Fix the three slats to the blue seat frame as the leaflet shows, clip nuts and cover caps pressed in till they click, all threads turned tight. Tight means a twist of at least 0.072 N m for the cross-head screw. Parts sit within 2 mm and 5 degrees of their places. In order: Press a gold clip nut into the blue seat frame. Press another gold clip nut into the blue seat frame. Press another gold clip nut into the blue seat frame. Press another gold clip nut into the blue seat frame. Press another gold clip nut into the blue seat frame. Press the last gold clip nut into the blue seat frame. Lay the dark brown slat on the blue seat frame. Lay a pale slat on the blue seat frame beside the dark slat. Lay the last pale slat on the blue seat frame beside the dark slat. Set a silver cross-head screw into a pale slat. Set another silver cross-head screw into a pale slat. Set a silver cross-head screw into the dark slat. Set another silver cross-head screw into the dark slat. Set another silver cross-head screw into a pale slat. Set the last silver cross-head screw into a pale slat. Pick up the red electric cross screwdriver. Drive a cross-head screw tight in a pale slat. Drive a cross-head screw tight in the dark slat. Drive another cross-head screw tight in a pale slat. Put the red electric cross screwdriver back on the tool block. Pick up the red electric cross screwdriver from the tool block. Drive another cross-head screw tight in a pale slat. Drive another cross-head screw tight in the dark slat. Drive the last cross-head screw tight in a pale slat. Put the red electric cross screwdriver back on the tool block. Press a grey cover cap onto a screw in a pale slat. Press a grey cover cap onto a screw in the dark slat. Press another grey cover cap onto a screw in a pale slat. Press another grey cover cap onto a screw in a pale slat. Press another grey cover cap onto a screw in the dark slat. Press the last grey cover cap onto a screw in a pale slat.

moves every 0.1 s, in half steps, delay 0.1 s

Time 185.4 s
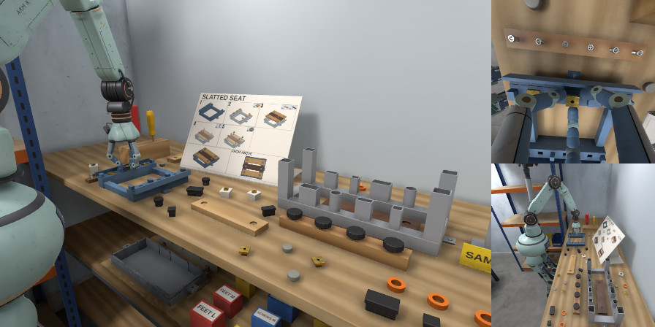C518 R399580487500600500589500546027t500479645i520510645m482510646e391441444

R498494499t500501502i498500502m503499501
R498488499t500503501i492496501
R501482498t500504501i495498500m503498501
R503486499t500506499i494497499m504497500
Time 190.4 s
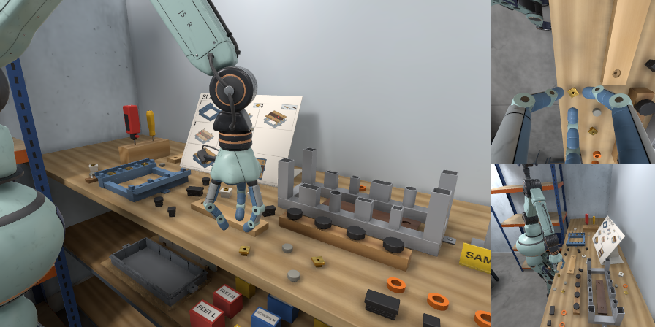C518 R495575376500600501594500535035t500475647i522513647m478512647e441442384

R509518491
hold
hold
R499526502498502499500
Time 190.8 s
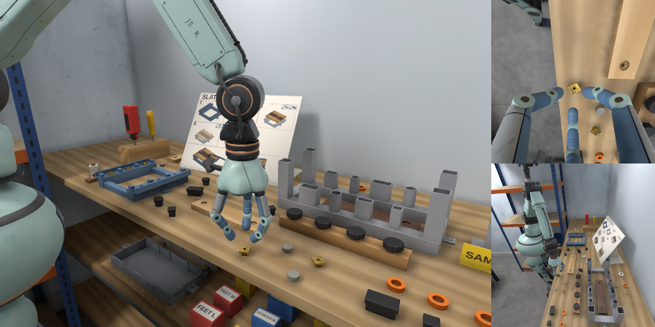C518 R497577374500600500594500535035t500475647i522513647m478512647e444446382

R502548501
R502550501
R500536500
R499518502
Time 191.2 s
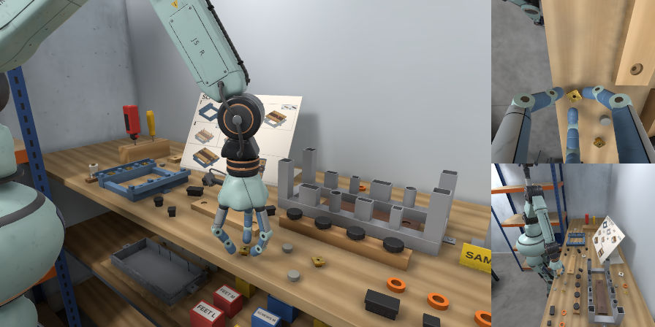C518 R497586375500600499594500534035t500475647i522513647m478512647e448451382

R499506502
hold
Rt500507500i494496500m506497500
Rt500504499i497498499m503499499
Rt500506498i493496497m507496497
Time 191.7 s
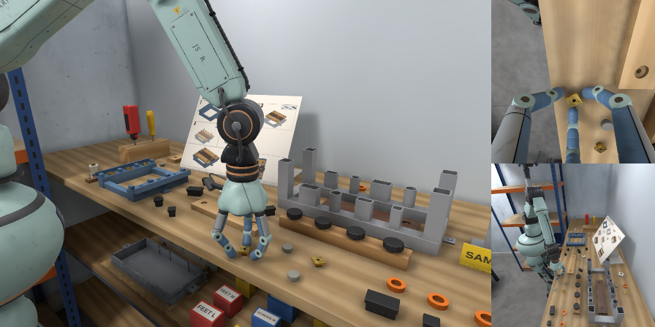C518 R497588375500600499594500534029t500478647i520511647m480511647e449452382

Rt500505500i495497500m505497500
Rt500504501i497498501m503498501
Rt500499500i500501500m499500500
Rt500502498i496498497m504497497
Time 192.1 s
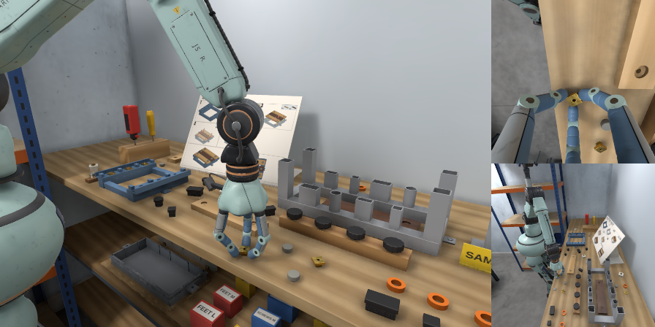C518 R497587375501600499594500534022t500481647i516509647m483510647e449452382

Rt500506496i492495495m509495495
Rt500507496i491495495m510495495
Rt500508497i491495496
Ri494497497m509493495
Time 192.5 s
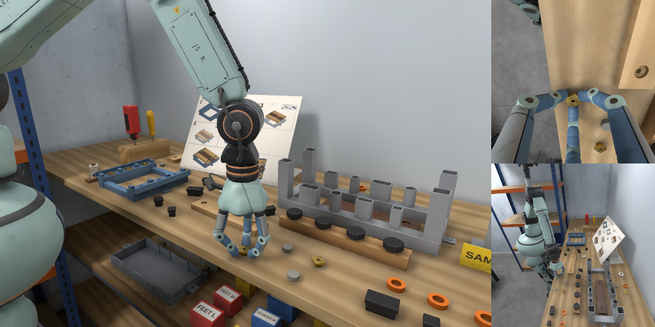C518 R497588375501600499594500534018t500482645i512507644m486510645e449452382

Ri496498499m507492496
Rt500507497i498499499m507491496
hold
hold
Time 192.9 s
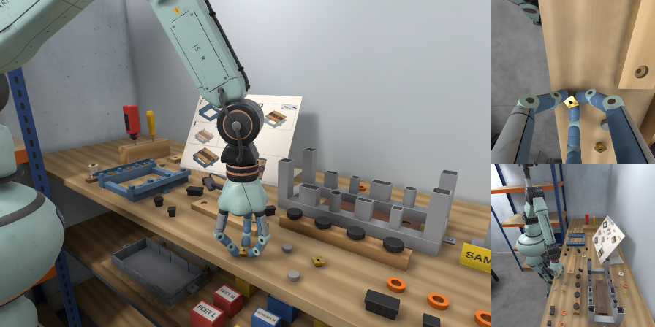C518 R497587375501600499594500534016t500482646i511506644m486510645e449452382

R499482502m507490495
R497466505500496500500
R486460522500482500500
R474464543502466501500i498500499m506489495
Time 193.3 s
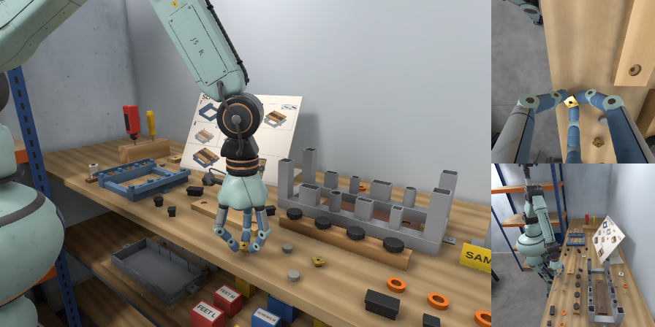C518 R497584375501600499594500535016t500482646i511506644m485510645e447450382

R460474570502446501500
R449484588500430500500
R440490602500420500500i499500500
R439492608500418500500
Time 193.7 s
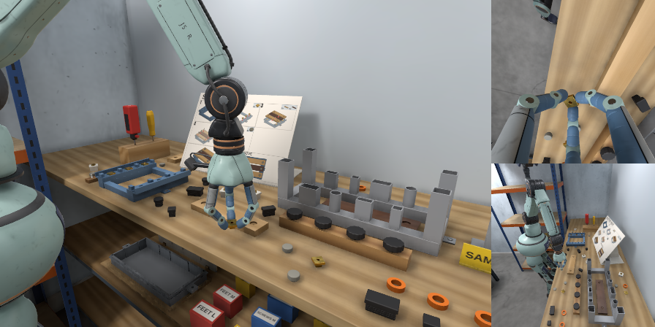C518 R488578392501600500569499573016t500482646i510507644m484509645e438441393

R440492606499418502500
R438494605501416503500i500499500
R438494605502416501500
R440492606502418501500
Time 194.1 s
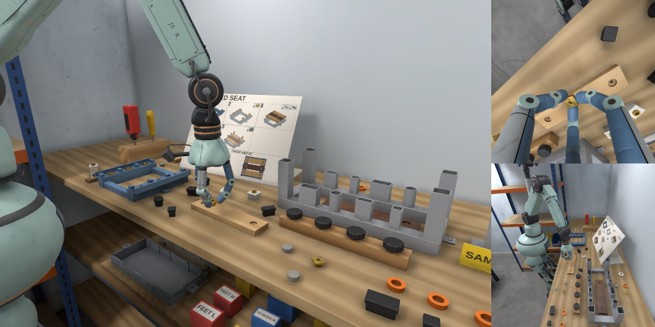C518 R474576415501600500513500599017t500482646i511506644m484509645e430438406

R438492605502418501500
R438494605502416501500i500500501
R439492608502416501500
R439492608502416501500i495497497m508492496
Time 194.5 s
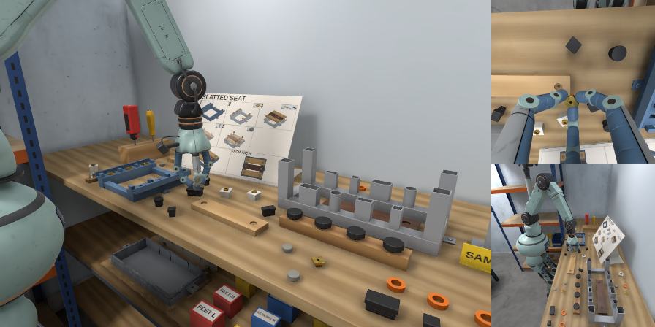C518 R461575438501600500452500588017t500482646i511506645m484509645e422437417

R440492606502416501500
R440494602499420502500i498499498m508490495
R444496597500426500500t499509496
R450500585502434501500m509490494
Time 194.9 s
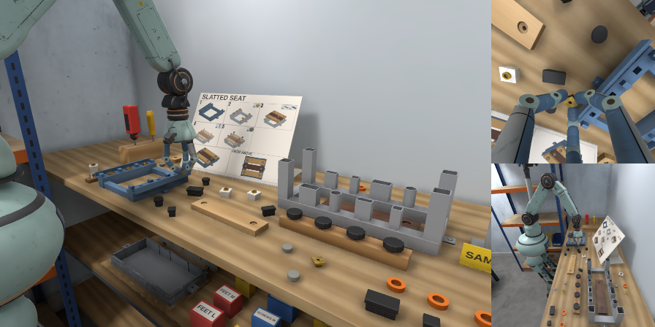C518 R450573458500600500413500550016t500482646i510506643m484509646e416437425

R466508559502454501500t499508496i499500500m508490494
R481516533502474501500
R493512514502488501500
hold
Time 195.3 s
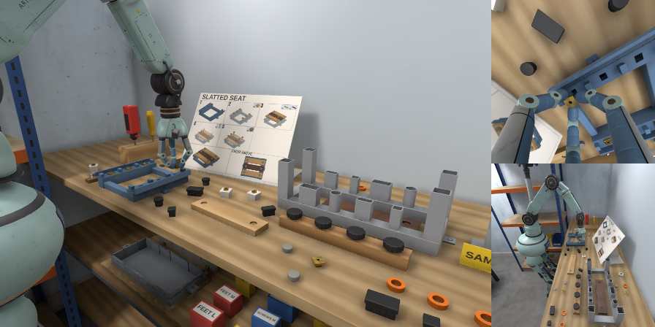C518 R442575472500600500401500516016t500482646i511506644m485509645e412440432

hold
hold
hold
R499508497504502496500
R496514494508502488500
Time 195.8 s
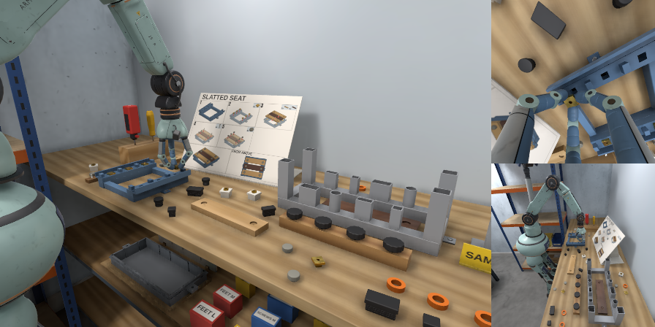C518 R442575472500600500401500514016t500482646i511506644m485509645e412441432

R495518493509502487500
R496518496508502488500
R496516498506500492500t499508497i500499500m508491495
R498510499
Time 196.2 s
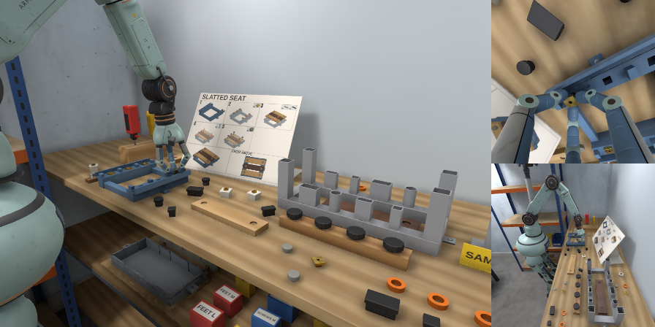C518 R441579471508599506402507516016t500482646i511506644m485509645e411440433

R498508499
Rt499507497m507493496
Rt500502499i501501500m502498499
Rt500499500m499501500
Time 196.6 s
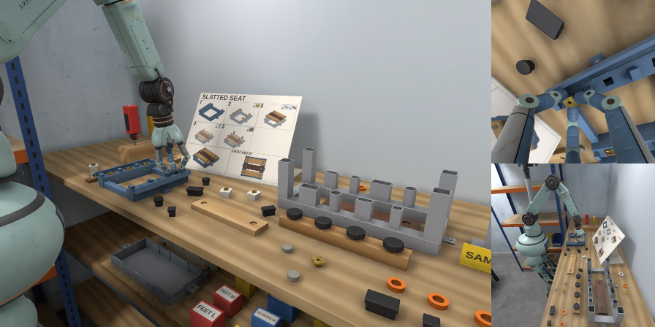C518 R441579472510599508402509516015t500481646i509505643m484508645e411440433

Rt500497500i503502501m497502500
Rt500497500i504503501m497502500
hold
Rt500497500i505504502
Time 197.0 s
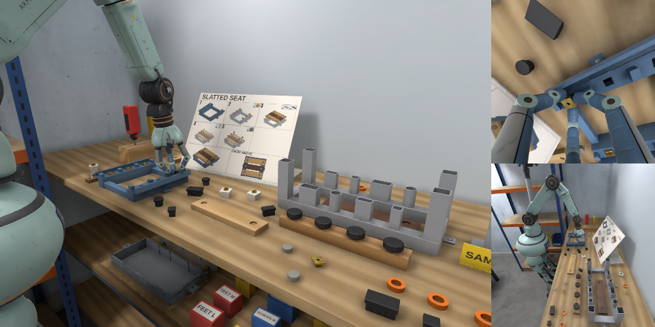C518 R441580472510599508402509516018t500480646i509504642m482510646e411440433

R501504498i506505503
Rt500496501i507505504
Ri508506504m501500500
R499502497t500495502i509506505
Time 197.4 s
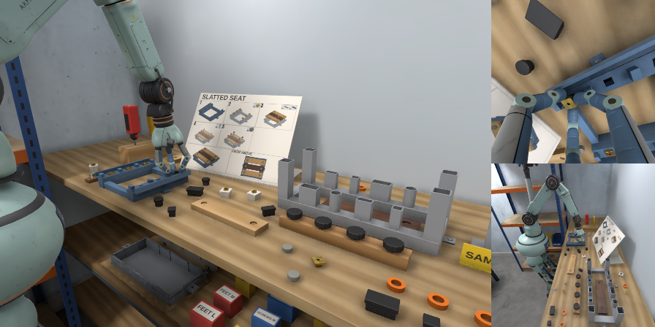C518 R441580472510599508402509516019t500479645i509504641m481511646e411440433

R499500497
R499496497497500501500t500500502i507505506m503499501
R504490497495500506500t500502501i504503505
R504484500492500512500t500504501i502501504m503498501
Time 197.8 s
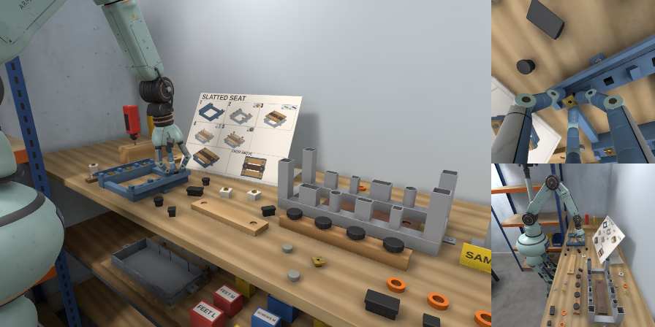C518 R441579472510599507402509516022t500478646i512506643m482511646e411440433

R504488502491500513500t500505500i499500501m504497500
R503494504492500512500t500505500m504497500
R503498504495500509500t500504499i495497498m504497498
R502500501498500504500t500506497i491495496m508495496
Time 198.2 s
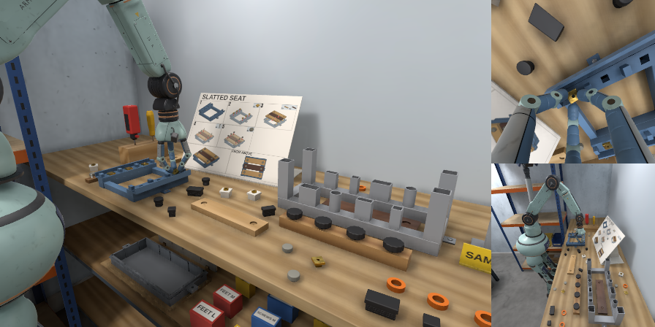C518 R442577472501600501401501516017t500483647i513508647m486508647e412441433

Rt500507496i491495495m509495495
Rt500500501i503501501m499501501
R500502500i507504503m496503503
Rt500496503i508505504m495503503
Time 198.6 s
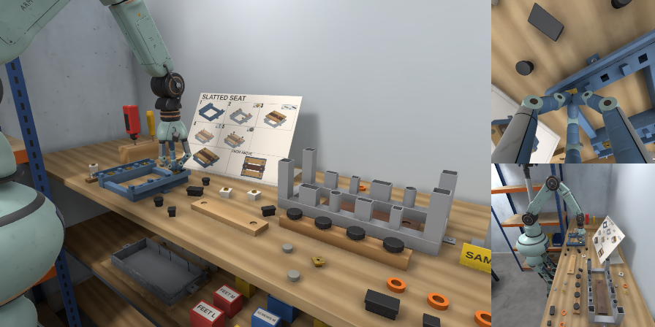C518 R442576472500600500401500516003t500489644i507504644m491505644e413441433

Ri503502501m498502501
R500500500
Rm501500500
R499504502m500499500
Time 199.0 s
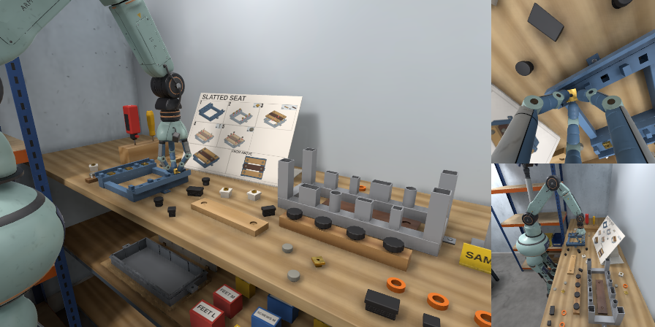C518 R442577472500600500401500516014t500485647i513508646m487508647e413441433

R498510504
R498514504
R499516502t500501499
R498520499
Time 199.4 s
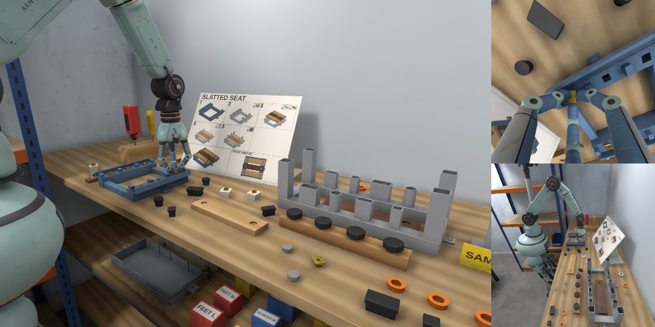C518 R442578472500600501401500516015t500484647i513507646m487507647e413442434

R496520498
Rt500502500
hold
Ri499498500
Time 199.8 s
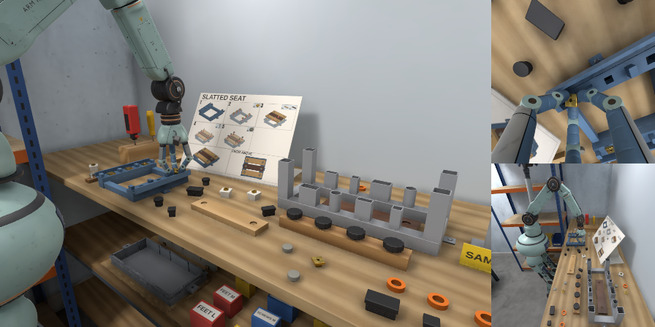C518 R442579472501600501401501516015t500485646i513509647m487508647e414443434

hold
R496514500
R497516501t500502501m501499500
R497520501i498497500
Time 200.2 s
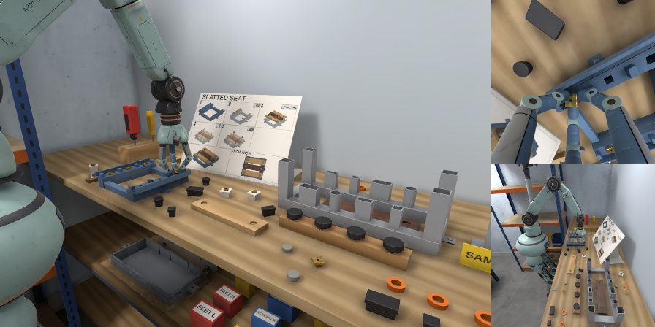C518 R442579472501600501401501516015t500485646i513508647m487508647e414443434

R496522500
R496524500m501499499
hold
Rt500502501i499496499
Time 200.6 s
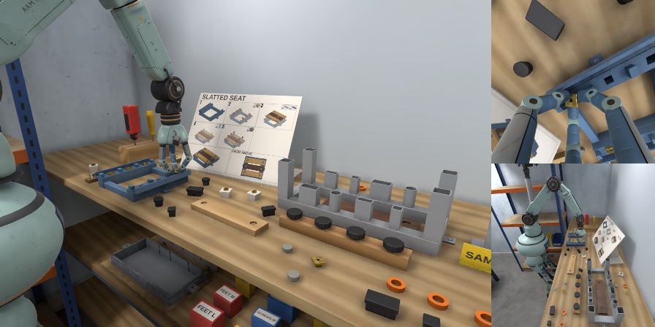C518 R442579472501600501401501516014t500485646i513508647m487508647e414443434

Rm502498499
hold
hold
Ri498495499
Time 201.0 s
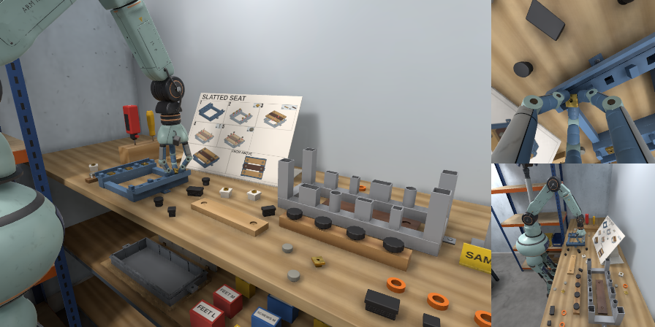C518 R442579472501600501401501516014t500486646i513509647m487508647e414443434

hold
R496526500m502497499
R496528500i498494499
R495526502
R495522502t500497501i502496499m499499499
R494520504t500496501m498499499
R495520506t500495501i504497499m497500499
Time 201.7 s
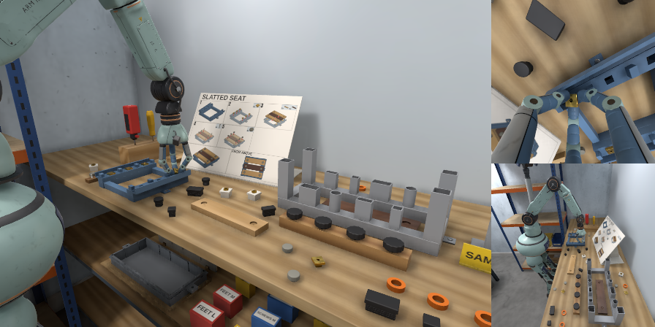C518 R442579472501600501401501516015t500485647i513508647m487508647e414443434

R494514508t500493502i506499500m495502500
R493508505t500492501i507502500m494504500
R494502504t500490502i509505501m492505501
R496494503499500502500t500490502i507506501m495504501
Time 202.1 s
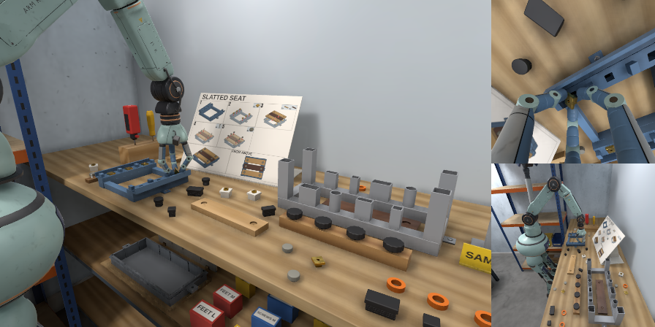C518 R441579473501600500401501516023t500480646i518505645m482509646e413443435

R499484497499506502500t500492501i507507501m498502500
R500478496499516502500t500497500i505506501m500501500
R500482496499526502500t500500499i500503501
R500490496500530500500t500504499i498501500
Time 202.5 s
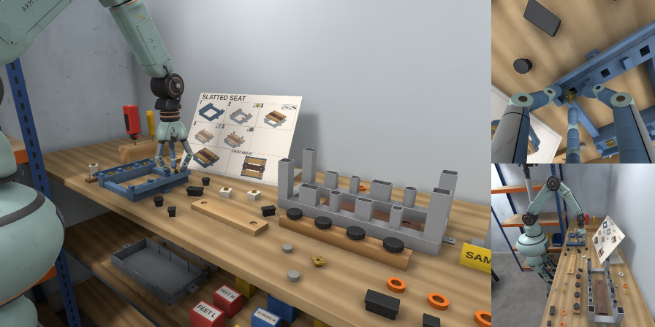C518 R441576473500600500403500524039t500471648i525512646m478513646e412441433

R500494496500532500500i497500500
R500496496499534502500
R499496497499534502500
R501496498500528500500t500501500
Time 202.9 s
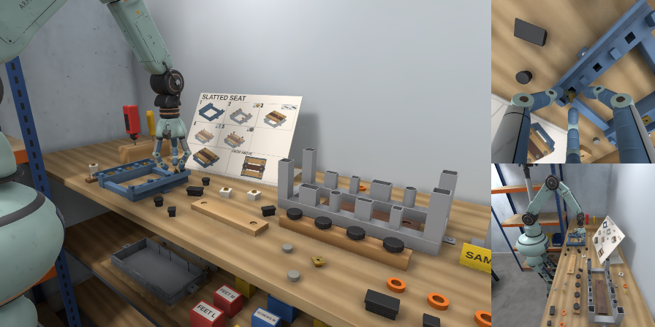C518 R441574472499600500412499547035t500474647i522513646m478513646e412440432

R499498497500518500500
hold
hold
hold
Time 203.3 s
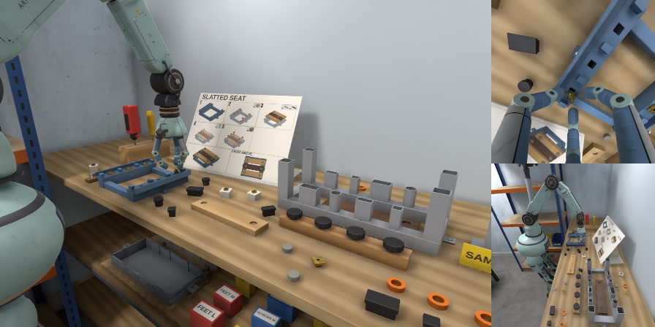C518 R441574472499600500417499556035t500475647i522513646m478513646e412440432

R502500501497502510500t500502499i498499499m502499499
R503500504493506519500t500506498i494496498m506496498
R503500504489510526500t500502500i498499500m502499500
R503498504488512528500t500504499i495497499m504497499
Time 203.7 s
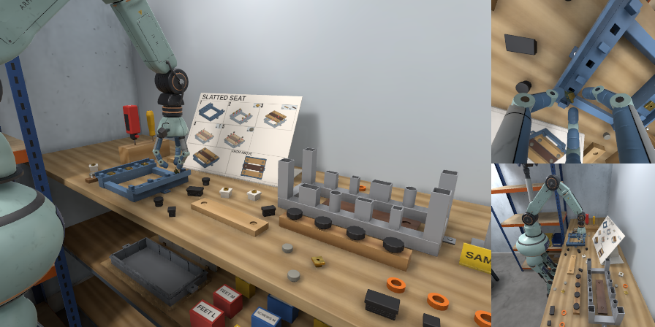C518 R441574472492600498419495558030t500477646i520512646m480512646e414442432

R503498504487512529500t500497501i502501501m497501501
R501500503487512529500i502501501
R503500504488510528500m497502501
R503500504488510528500
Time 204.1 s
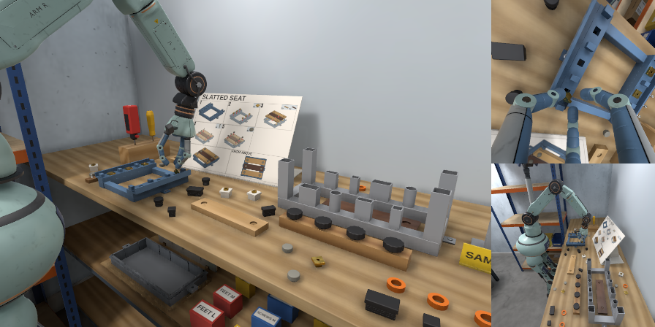C518 R441573473471595490427484566029t500477646i519511646m481511646e421449435

R503500504486510529500
R503502504485510526500
R503508504486508522500
R502514501491506518500
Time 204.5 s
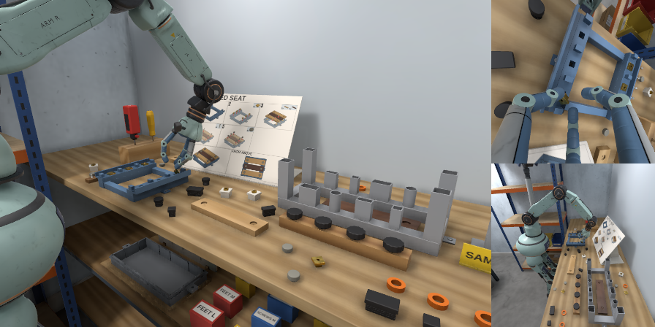C518 R441573473450585483437477574031t500476646i520512646m479512646e429461439

R500518500495504511500
R500518500
R500512500
hold
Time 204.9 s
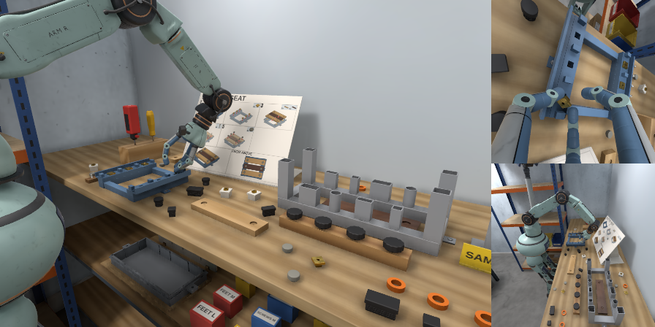C518 R441577473444581482440476576031t500476646i520512646m479512646e432466440

hold
hold
Rt500510500i496498500m509495500
R499500497
Rt500505500i496498500m504498500
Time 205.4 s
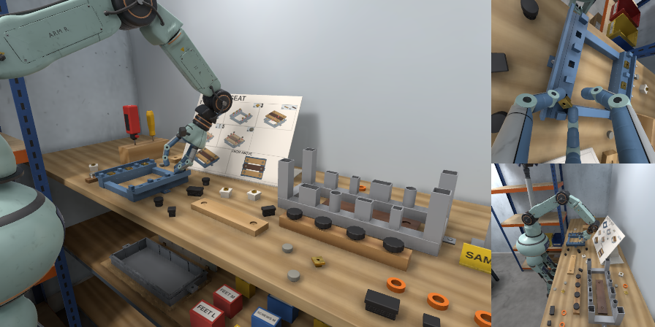C518 R441577473444581482440476576025t500481647i519511647m482510647e432466440

Rt500499499i496498500m499500499
Rt500499499i496498500
Rt500501499i498499500m501498499
Rt500505499i497498498m506496498
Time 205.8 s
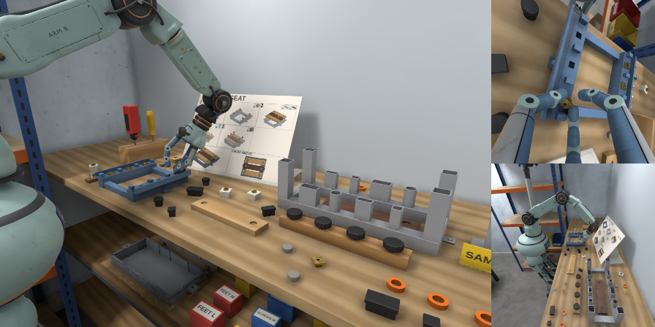C518 R441577473444581482440476576021t500481647i514508647m483511647e431466440

Rt500509497i494496496m511494496
Rt500510496i491495495m513492494
R500498500i493496496m510491494
R500496500t500509496m508490495
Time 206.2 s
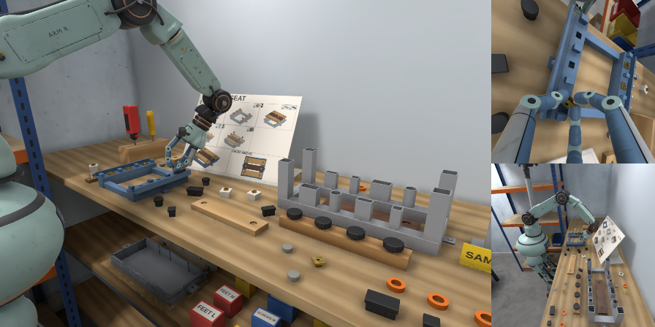C518 R441577473444581482440476576012t500483646i507504642m488512646e431466440

R500492500m506489495
R500490500
R500486500
R498484499501502498500m505488496
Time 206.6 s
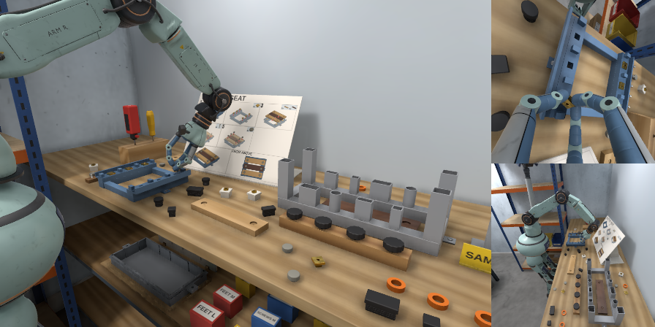C518 R441575473444581482440476576011t500484646i505503641m488512646e431465440

R491488500500504491500
R479496501499508479500
R464502500500512469500
R453506499502516461500
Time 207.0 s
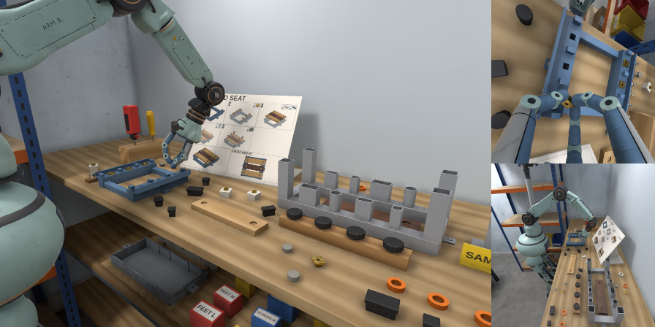C518 R437574473455588485442484580011t500483646i505503641m487511646e425456438

R447510498502520456500m507488494
R445512497503520454500
R445514497505520455500
R447514498506520456500
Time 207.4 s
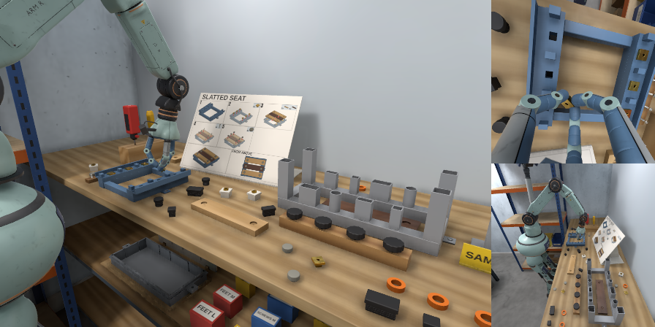C518 R428576473480598490450498587011t500483646i505503641m487511646e414445437

R452522498508520457500m506487495
R459528497509518464500
R471534499507512477500
R488534501505506489500
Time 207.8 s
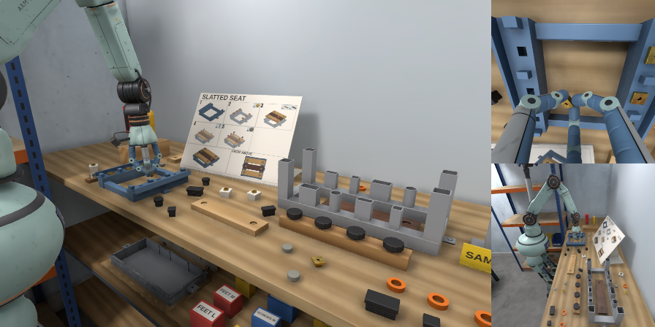C518 R418581473507600497462505592011t500483646i505503641m486510646e401440438

R497522501502504496500
hold
hold
hold
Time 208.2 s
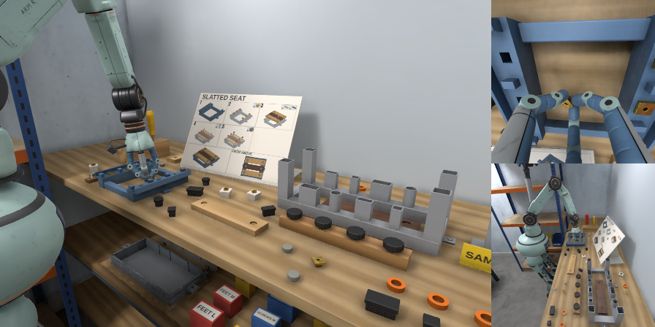C518 R417585473510599498464505593011t500483646i505503641m485510647e400442442

hold
R503500499
R503500499
hold
R502500501
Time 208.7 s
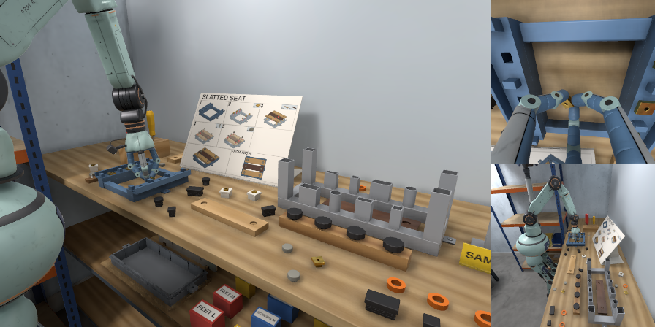C518 R418585473510599498465505593011t500483646i505503641m485510647e400442441

hold
R500500500
hold
R500506500501500498500
R500510500500500496500
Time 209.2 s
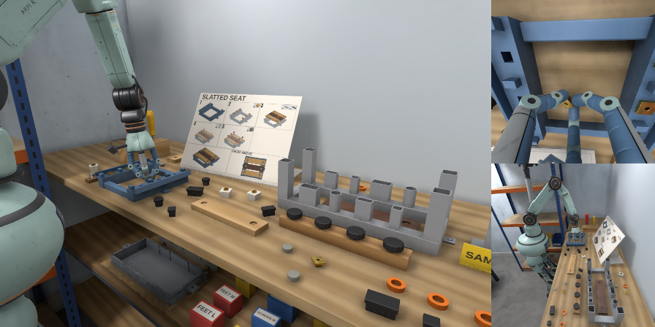C518 R418585473510599498465505593011t500483646i505503641m485510647e400442441

R500510500498500495500
R499508502500500496500
hold
Rt500507497m507492496
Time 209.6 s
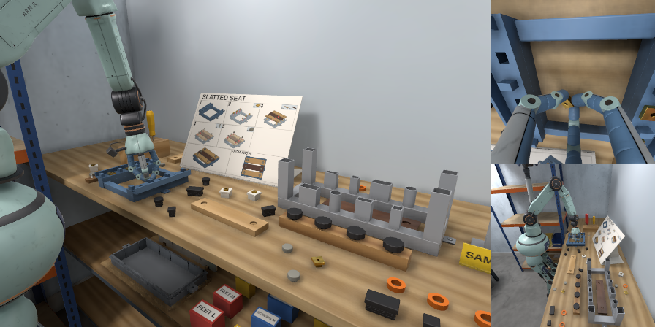C518 R418587473513599498465507593011t500483646i505503641m485510647e400444443

Rt500502499m502497499
Rt500499500i501501500m499500500
Rt500497500i503502500m497501500
Rt500495500i505503501m495502500
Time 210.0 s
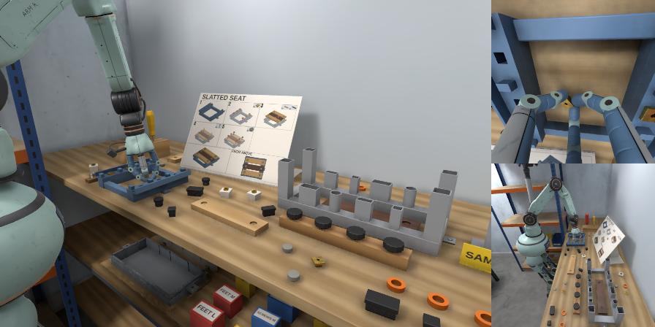C518 R418587473513599498465507593013t500482647i505503641m485511647e400444443

Rt500493500i511506504m493502500
Ri511506504m495501500
Rt500497500i510506504
Ri507504502
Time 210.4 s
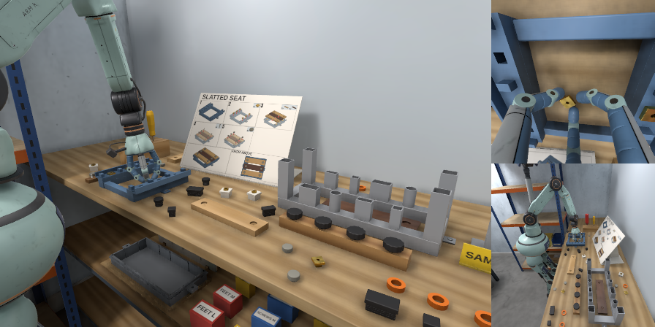C518 R418587473513599498465506593028t500475647i514508644m479513647e400444443

R500498500
Ri503501501
R500496500
R500492500
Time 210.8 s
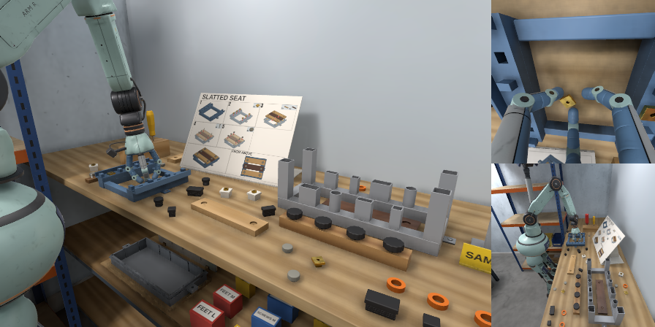C518 R418587473513599498465506593034t500475647i521512646m478513647e400444443

R501480498500502500500
R501470498499506502500
R503472499502516505500
R506480501505526507500
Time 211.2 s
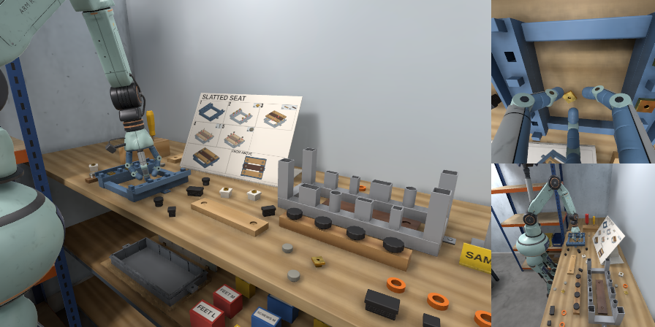C518 R418583473513599498467507594035t500475647i522512646m478513647e399441441

R508486502504530509500
R506488501504530509500
R506488501504532509500
R508488502502532510500
